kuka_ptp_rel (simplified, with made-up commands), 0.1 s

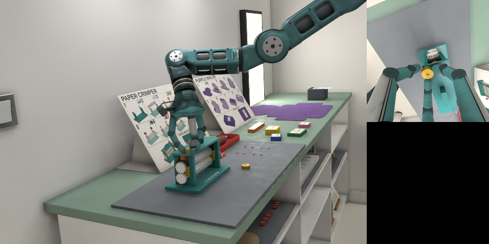R joints 3 51 40 39 -103 75, 607 37 997, 0 0 -100, 28 -96 0, 30, tips 0 -26 152, 17 10 153, -21 12 152. Torso joints 812. Base. Camera 560 1089 1277, 6 -98 -19, -100 -4 -7

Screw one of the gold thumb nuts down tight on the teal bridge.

PTP_REL {A1 -0.01, A2 -0.16, A3 0.44, A4 0.04, A5 -0.20, A6 0.17}
GRIP(0.0)
SET_thumb({thumb_x 0.0, thumb_y 11.3, thumb_z -6.5})
SET_index({index_x -13.6, index_y -7.8, index_z -10.9})
SET_middle({middle_x 13.6, middle_y -8.0, middle_z -9.9})
